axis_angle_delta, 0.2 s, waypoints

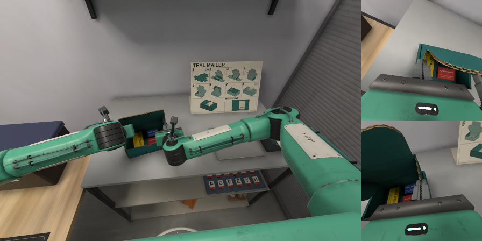R 587 17 117, 91 15 -40, 14 -99 -5, 2. L 553 202 133, 65 14 -75, 25 -97 3, 2. Base. Head -6 46. Camera 135 -7 625, 69 -7 -72, -10 -100 0

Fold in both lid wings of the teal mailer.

right position: -0.4 -0.1 -1.5; rotation: 0.18 -0.98 -0.07 7.3; gripper: 0.0
left position: -0.8 -0.2 -1.4; rotation: 0.10 -0.99 -0.07 7.4; gripper: 0.0
base: 0.0 0.0 0.0
head: 0.1 0.0
